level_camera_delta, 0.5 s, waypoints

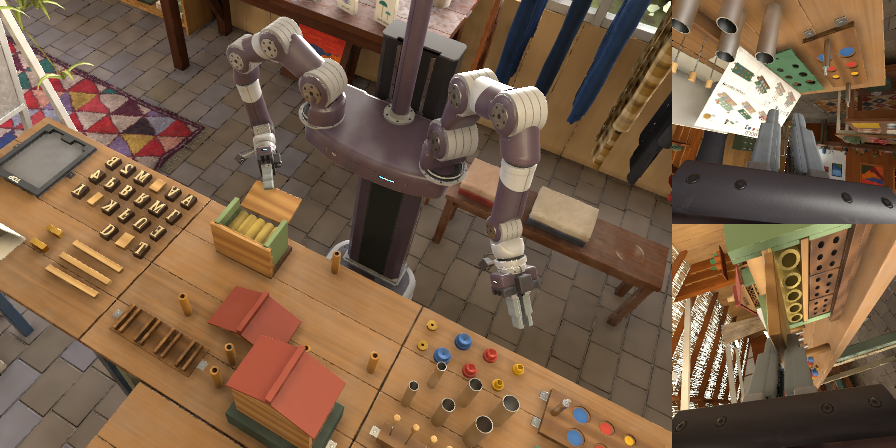R -131 1224 1058, 15 14 -98, 7 99 15, 9. L 497 1070 550, 26 64 -72, 94 -1 33, 14. Base. Camera 1352, 5 80 60, 100 -6 0

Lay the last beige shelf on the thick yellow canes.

R496501496498500501491 L500500500 B500500500
